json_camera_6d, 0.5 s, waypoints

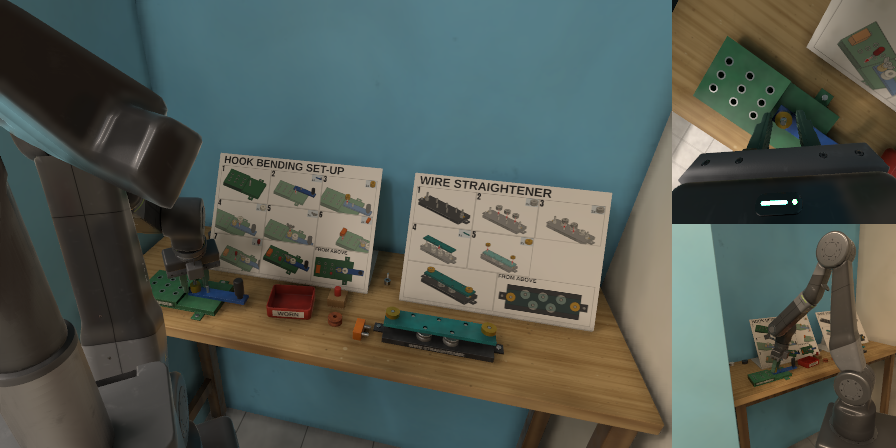R -326 139 995, -15 68 71, 90 -21 38, 33. Base. Camera 659, 1 -87 -50
{"arm": {"position": [-0.326, 0.139, 0.995], "rotation": [-0.412, -0.699, 0.584, 0.899, -0.209, 0.385], "gripper": 0.033}, "base": [0.000, 0.000, 0.000]}

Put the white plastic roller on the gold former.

{"arm": {"position": [-0.334, 0.093, 0.988], "rotation": [-0.412, -0.699, 0.584, 0.899, -0.209, 0.384], "gripper": 0.055}, "base": [0.000, 0.000, 0.000]}
